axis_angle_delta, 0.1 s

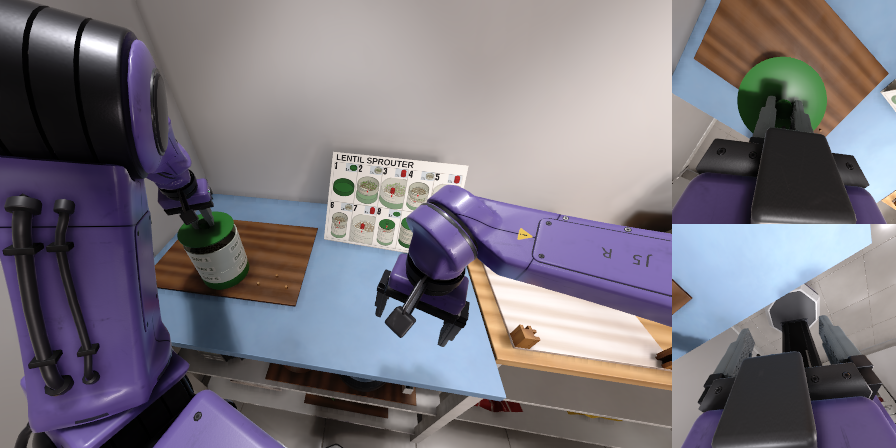R 358 23 239, 0 0 -100, 0 -100 0, 94. L 381 559 220, 19 20 -96, 73 -68 0, 24. Base. Camera 124 39 631, 66 35 -67, 47 -88 0

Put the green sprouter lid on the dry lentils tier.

right position: 0.0 0.0 0.0
left position: 0.1 0.1 -0.7; gripper: 0.0
base: 0.0 0.0 0.0
